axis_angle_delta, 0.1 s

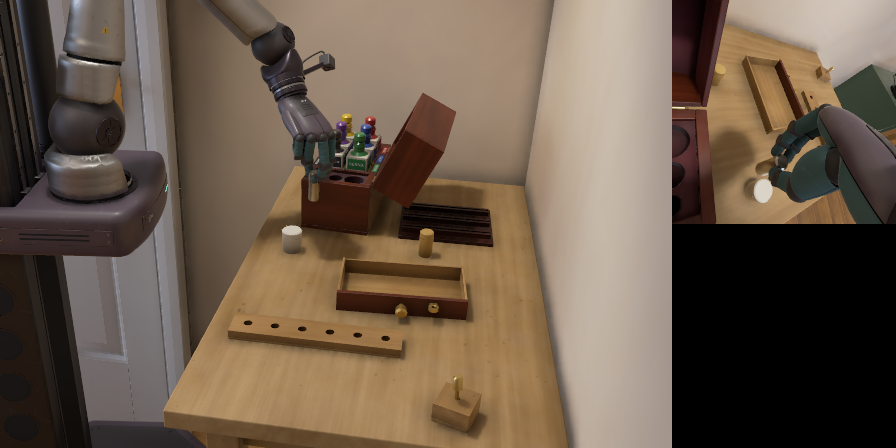R 420 100 148, -1 -1 -100, 61 -79 0, 11, tips 15 33 124, 24 58 125, 6 58 125, -10 43 56, -22 42 51. Base. Camera 443 -1122 667, 1 89 -45, 100 0 3

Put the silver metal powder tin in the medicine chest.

position: 0.6 5.7 2.3; rotation: -0.20 0.57 -0.80 0.9; gripper: 0.0; thumb: 0.1 1.9 -0.6; index: -0.2 -0.9 -0.3; middle: 0.0 -1.0 -0.4; ring: 0.0 0.0 0.0; little: 0.1 -0.1 0.1
base: 0.0 0.0 0.0
